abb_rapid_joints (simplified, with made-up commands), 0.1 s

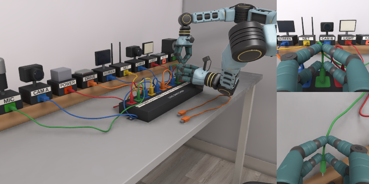R joints 106 55 -113 73 110 -82 -18, 542 -359 74, -2 14 -99, 84 54 6, 0, tips 18 2 129, 19 13 131, -19 10 129, -19 -8 129. L joints 91 14 -131 105 -30 -79 -139, 545 -48 97, 89 -43 11, -43 -90 -2, 0, tips 19 6 130, 19 -9 130, -19 -9 130, -19 8 130. Torso joints 576. Base. Camera 484 1073 369, 20 -93 -32, -98 -21 0
T_ROB_R: MoveAbsJ [106.1,54.5,-113.3,73.0,109.7,-82.1,-17.8], v10, fine, tool0;
T_ROB_R: g_MoveTo 0.0;
T_ROB_R: Set_thumb [18.3,1.6,129.4];
T_ROB_R: Set_index [18.6,13.3,130.7];
T_ROB_R: Set_middle [-18.6,9.6,129.4];
T_ROB_R: Set_ring [-18.6,-7.9,128.9];
T_ROB_L: MoveAbsJ [90.6,14.2,-130.8,105.5,-30.5,-78.7,-139.0], v10, fine, tool0;
T_ROB_L: g_MoveTo 0.0;
T_ROB_L: Set_thumb [18.6,6.0,130.0];
T_ROB_L: Set_index [18.6,-9.0,129.9];
T_ROB_L: Set_middle [-18.6,-9.3,129.7];
T_ROB_L: Set_ring [-18.6,8.2,129.5];
Set_torso [575.8];
Set_base [0.0,0.0,0.0];

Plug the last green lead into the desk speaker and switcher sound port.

T_ROB_R: MoveAbsJ [105.9,54.1,-113.2,72.3,109.9,-82.2,-18.1], v30, fine, tool0;
T_ROB_R: Set_thumb [18.3,7.8,125.7];
T_ROB_R: Set_index [18.6,5.1,127.6];
T_ROB_R: Set_middle [-18.6,-7.2,121.1];
T_ROB_R: Set_ring [-18.6,9.3,120.1];
T_ROB_L: MoveAbsJ [89.2,13.7,-131.3,103.9,-31.0,-78.3,-138.3], v80, fine, tool0;
T_ROB_L: Set_thumb [18.7,1.5,128.3];
T_ROB_L: Set_index [18.6,0.3,125.9];
T_ROB_L: Set_middle [-18.6,7.3,121.5];
T_ROB_L: Set_ring [-18.6,-9.5,120.3];
